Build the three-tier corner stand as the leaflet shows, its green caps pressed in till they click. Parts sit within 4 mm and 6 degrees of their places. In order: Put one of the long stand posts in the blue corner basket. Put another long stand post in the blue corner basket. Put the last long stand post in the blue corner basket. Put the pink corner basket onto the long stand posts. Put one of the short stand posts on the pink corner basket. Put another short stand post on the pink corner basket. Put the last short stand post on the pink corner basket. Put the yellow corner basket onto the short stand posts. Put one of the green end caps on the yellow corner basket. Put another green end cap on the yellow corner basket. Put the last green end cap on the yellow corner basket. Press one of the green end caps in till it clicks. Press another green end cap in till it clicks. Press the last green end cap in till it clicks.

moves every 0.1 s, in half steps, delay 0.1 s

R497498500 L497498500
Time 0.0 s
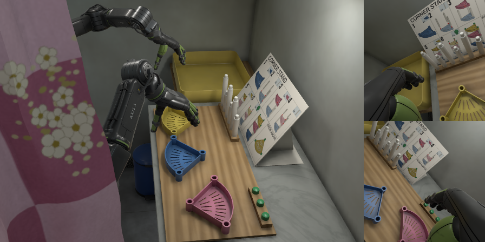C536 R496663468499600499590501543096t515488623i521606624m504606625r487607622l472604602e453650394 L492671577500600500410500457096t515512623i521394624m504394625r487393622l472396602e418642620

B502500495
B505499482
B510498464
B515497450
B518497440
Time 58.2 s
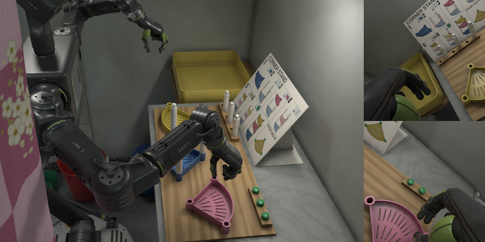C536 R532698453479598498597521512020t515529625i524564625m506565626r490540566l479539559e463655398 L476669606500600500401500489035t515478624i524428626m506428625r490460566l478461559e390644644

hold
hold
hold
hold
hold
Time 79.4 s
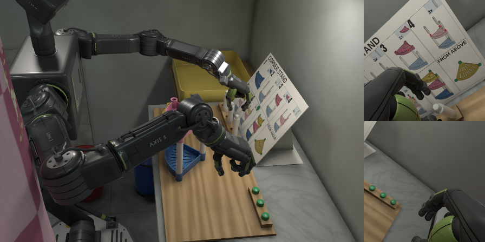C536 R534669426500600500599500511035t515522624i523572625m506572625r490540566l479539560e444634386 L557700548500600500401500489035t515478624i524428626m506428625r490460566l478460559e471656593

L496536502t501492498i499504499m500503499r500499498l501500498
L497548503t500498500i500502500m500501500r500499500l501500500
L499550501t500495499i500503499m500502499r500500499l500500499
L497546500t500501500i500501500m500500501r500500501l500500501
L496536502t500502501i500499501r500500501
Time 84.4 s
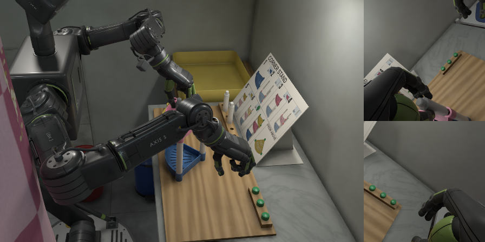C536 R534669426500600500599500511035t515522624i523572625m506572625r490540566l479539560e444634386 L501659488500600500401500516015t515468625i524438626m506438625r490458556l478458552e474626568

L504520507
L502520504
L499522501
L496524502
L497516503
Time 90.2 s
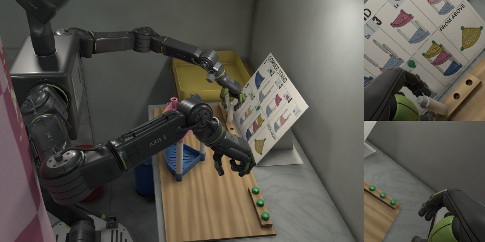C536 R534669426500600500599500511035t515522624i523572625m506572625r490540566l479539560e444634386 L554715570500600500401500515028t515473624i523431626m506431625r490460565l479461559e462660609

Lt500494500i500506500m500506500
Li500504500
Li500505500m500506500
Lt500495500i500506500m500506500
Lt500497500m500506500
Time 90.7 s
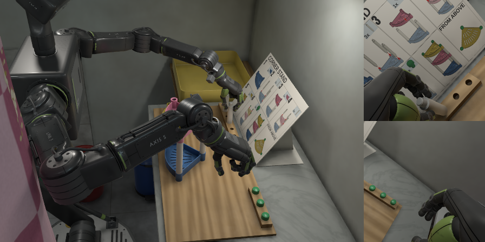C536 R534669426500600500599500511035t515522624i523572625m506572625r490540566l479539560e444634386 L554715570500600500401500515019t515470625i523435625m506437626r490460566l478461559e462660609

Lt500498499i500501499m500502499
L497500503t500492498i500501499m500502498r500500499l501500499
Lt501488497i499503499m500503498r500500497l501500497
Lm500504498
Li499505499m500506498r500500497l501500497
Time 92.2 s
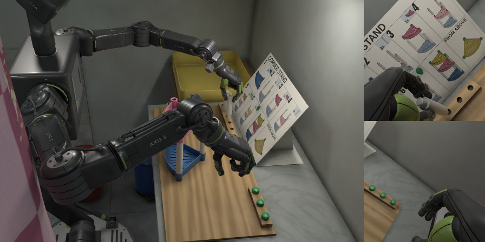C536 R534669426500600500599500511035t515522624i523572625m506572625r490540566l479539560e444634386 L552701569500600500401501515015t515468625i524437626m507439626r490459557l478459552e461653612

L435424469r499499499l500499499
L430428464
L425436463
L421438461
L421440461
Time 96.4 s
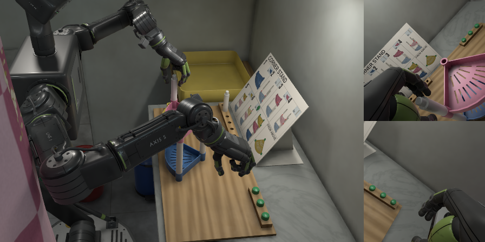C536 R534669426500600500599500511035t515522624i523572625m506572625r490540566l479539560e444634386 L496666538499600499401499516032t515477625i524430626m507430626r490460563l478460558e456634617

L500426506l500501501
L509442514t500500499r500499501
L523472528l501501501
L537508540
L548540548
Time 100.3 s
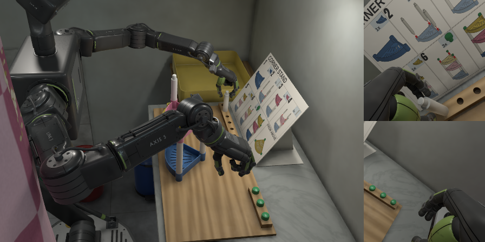C536 R534669426500600500599500511035t515522624i523572625m506572625r490540566l479539560e444634386 L552714592500600500401500490028t515474624i524431625m506431625r490460566l479461559e456659617

hold
Lt500496500i500504500m500504500
hold
Lt500496500i500504500m500505500
Lt500497500i500504500m500505500
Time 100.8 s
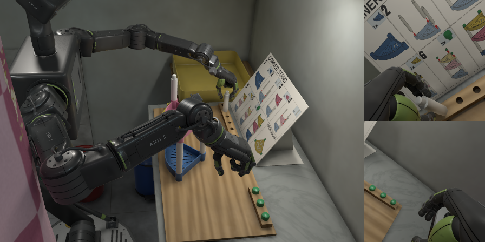C536 R534669426500600500599500511035t515522624i523572625m506572625r490540566l479539560e444634386 L552715592500600500401500489023t515472624i524434625m506434625r490460566l479461560e456660617

Lt500497500i500504500m500505500
Lt500497500i500505500m500505500
Lt500501500i500505500m499500500
Lt500498499i500501499m500501499
Lt500492498i499501499m500502499r500500498l500500498
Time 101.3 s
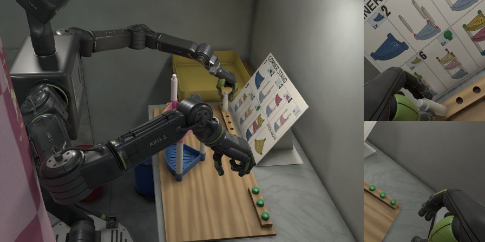C536 R534669426500600500599500511035t515522624i523572625m506572625r490540566l479539560e444634386 L552715592500600500401500490017t515471625i524439626m506439626r490460566l479461560e456660617

Lt501492498r500500497l501500497
Lt500495499r500500497
Li500503499m500503499r500500497l501500497
Lr500500497
hold
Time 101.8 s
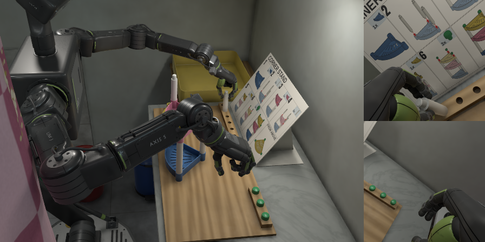C536 R534669426500600500599500511035t515522624i523572625m506572625r490540566l479539560e444634386 L552715592500600500401500490016t515470624i524438625m506439625r490460562l479461556e456660617

Lt501495499r500499498l500499498
L496494502
L496474502t501494499
L497448500m500503499r499499499l500499499
L494426489m500504499
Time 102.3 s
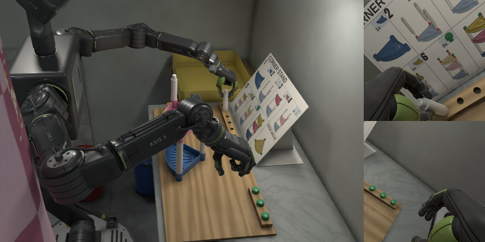C536 R534669426500600500599500511035t515522624i523572625m506572625r490540566l479539560e444634386 L552712592500600500401500490016t516470624i524438625m506439625r490459559l479460553e456659617

L488414475t500493498i499503499r500499498l500499499
L477416454
L470426436r500499499l500500499
L466438422t500493498i499504499m500504498
L466442416t500492498r499499499
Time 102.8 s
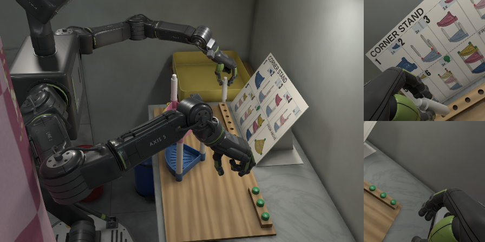C536 R534669426500600500599500511035t515522624i523572625m506572625r490540566l479539560e444634386 L547691581500600500401500489016t516469624i524438625m506439625r490458557l478459552e456650618

L465448418
L465448415i500504499r500499499l500499499e519466474
L463450416e524466465
Re501494501 L462452415
L462452415
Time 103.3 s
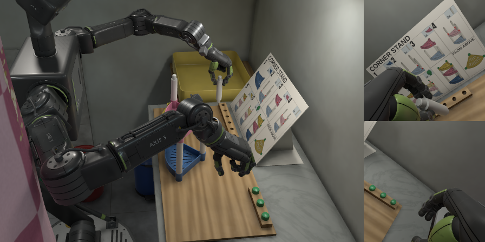C536 R534669426500600500599500511035t515522624i523572625m506572625r490540566l479539560e444635386 L539678557500600500401500489015t516469624i524439625m507439625r490457556l478458551e461642612

L465448415
L465454418
L463450413
L462452415
L465454418
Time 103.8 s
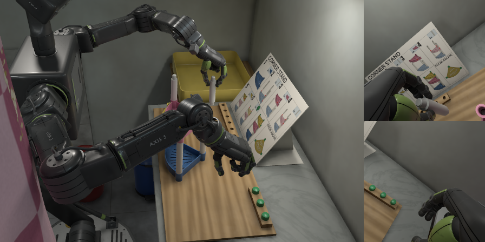C536 R534669426500600500599500511035t515522624i523572625m506572625r490540566l479539560e444633386 L530665533500600500401500489015t515469624i524439625m507439625r490457556l478458551e468633599

L468460426
L473470439
L482490464
L490506482
L496508496e505514491
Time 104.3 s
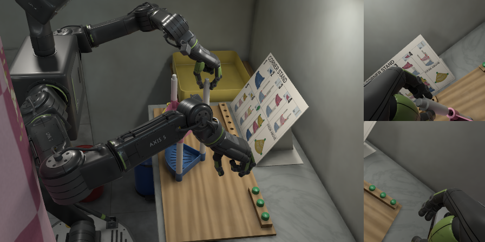C536 R534669426500600500599500511035t515522624i523572625m506572625r490540566l479539560e444633386 L523658516500600500401500489015t515469624i524439625m507439625r490457556l478458551e472627585

hold
L497500503
hold
hold
hold
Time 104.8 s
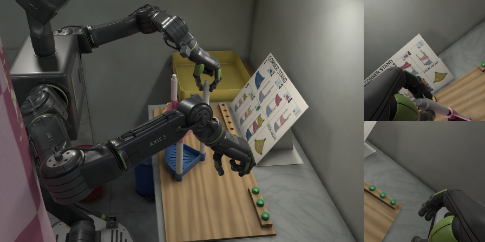C536 R534669426500600500599500511035t515522624i523572625m506572625r490540566l479539560e444633386 L523659516500600500401500489015t515469624i524439625m507439625r490457556l478458551e472628584

hold
L497498506
hold
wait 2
L499506501501500501500
L501516501
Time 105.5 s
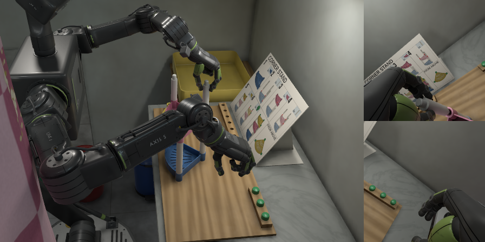C536 R534669426500600500599500511035t515522624i523572625m506572625r490540566l479539560e444633386 L523659516500600500401500489015t515469624i524439625m507439625r490457556l478458551e472628585

L501522501500500503500
L499522501t501492498i499503499m499505498
L497524503500500500500
L497522503
L496512502
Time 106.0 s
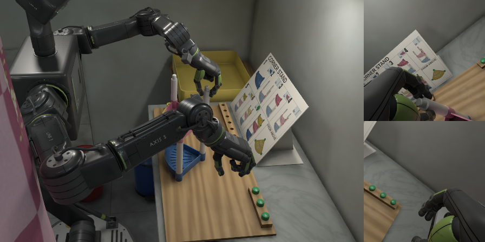C536 R534669426500600500599500511035t515522624i523572625m506572625r490540566l479539560e444633386 L524664516498600501401498489015t516469624i524439625m506440625r490457556l478458551e473631585

hold
hold
hold
Lt500496499i500502500m500502499
Lt500501500i500501500m500501500
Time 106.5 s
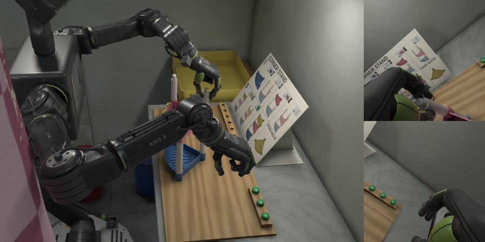C536 R534669426500600500599500511035t515522624i523572625m506572625r490540566l479539560e444633386 L524667516499600501401499489015t516469624i524438625m506440625r490457556l478458551e473632585

L497500503t500502500i500498500m500498500
Lt500504500i500495500m500496500
Lt500505500i500493500m500491500r500501502l500501501
Lr500502505l501502505
Lr500501504l500501503
Lt499500500l501501505
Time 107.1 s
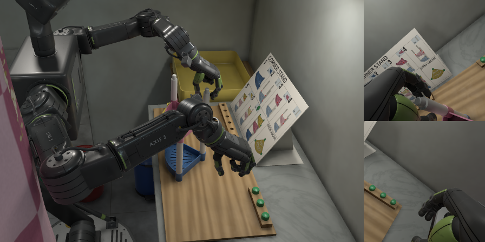C536 R534669426500600500599500511035t515522624i523572625m506572625r490540566l479539560e444633386 L524667516498600501401499489029t516475624i524432625m506432625r490458559l478459553e473632585

L497484503r500502504l501501504
L497458503m501500500
L497436503r500501503l500500502
L495424506r500500502l500500501
L492434517t500498500i500501500
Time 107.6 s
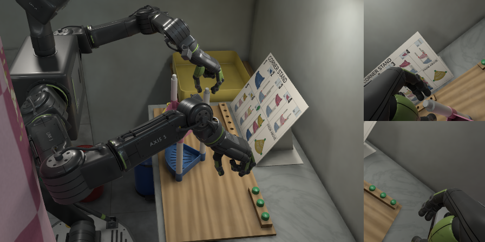C536 R534669426500600500599500511035t515522624i523572625m506572625r490540566l479539560e444633386 L524660517499600501401499489030t515475624i524431625m506430625r490460564l479461559e472628584

L490458534500502500500t501494499i499503499m500502499r500499500l501500499
L485492554500508503500t500499500i500501500m499500500r500500501l500500501
L481522573500516503500t500496499i500502500m500502500r500500499l500500499
L478548581499522504500t500501500i500499500m500499500r500500501l500500501
L477564580499526507500t500496500i500501500m500502500r500500499l500500499
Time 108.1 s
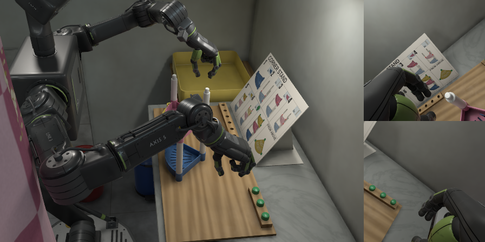C536 R534669426500600500599500511035t515522624i523572625m506572625r490540566l479539560e444633386 L521653527497600501400497495025t515472624i524433625m506431625r490460565l479461559e468626594

L477570571500530508500t500501501m500502501r500500501l500500501
L478576567502534510500t500499500m500501500l501500500
L479578560502536510500t500502500m500501500
L481580559502536507500m500501500
L479580557502534507500
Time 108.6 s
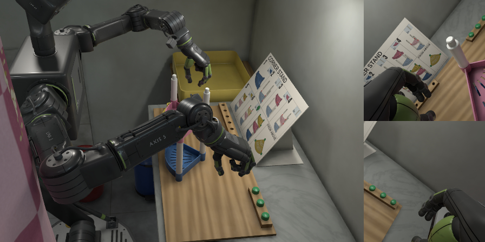C536 R534669426500600500599500511035t515522624i523572625m506572625r490540566l479539560e444634386 L515673546490599503404490524022t515471624i524434625m506433625r490460566l479461559e458641615

L479584554503534508500
L482590549503532508500
L486592541503530506500
L487596534503528506500
L488598527503522506500
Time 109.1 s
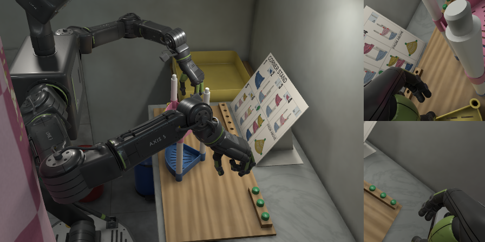C536 R534669426500600500599500511035t515522624i523572625m506572625r490540566l479539560e444634386 L510696560485598510416482552023t515472624i524434625m506434625r490460566l479461559e448653626

L492586517503514503500
L495568509
L497542503
L499518501
hold
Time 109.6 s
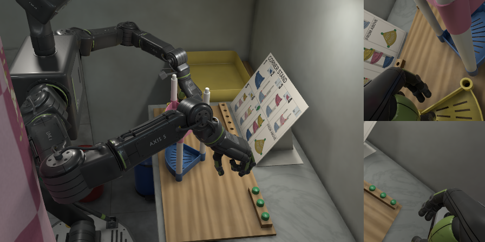C536 R534669426500600500599500511035t515522624i523572625m506572625r490540566l479539560e444634386 L508717564484598513424479561023t515472624i524434625m506434625r490460566l479461559e445661627

hold
L497496500
L499508499t500499500m500501500
L503528497499502499500t500494499i500502500m500503499r500499498l500500499
L501542496t500499500i500500501m500501500r499500500l500501500
L500548497t500496499i500502499m500502499r500500499l500500499
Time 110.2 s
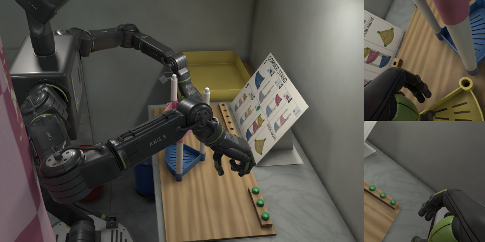C536 R534669426500600500599500511035t515522624i523572625m506572625r490540566l479539560e444634386 L509722563484598513424480562019t515469624i524435625m506436625r490460565l479461559e445663626

L500546500t500501500i500501499m500501500r500500501l500500501
L499542501t500496499i500503499m500502499r500500499l500500499
L499528501500500500500t500495499i500503500m500503499r500500497l500500497
L497512500l501500497
Lt500505502i500497501m500498502r500500502l500500502
